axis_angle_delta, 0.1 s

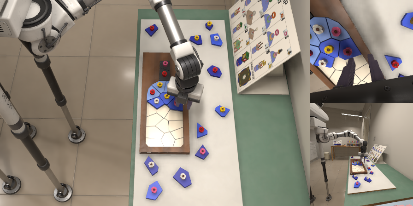R 698 -43 76, 0 1 -100, 98 -20 0, 28. Base. Camera 680 -727 1246, -6 50 -86, 99 11 0

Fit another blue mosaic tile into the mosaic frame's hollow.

position: 3.9 -3.7 -0.3; rotation: 0.00 0.00 -1.00 2.8
base: 0.0 0.0 0.0
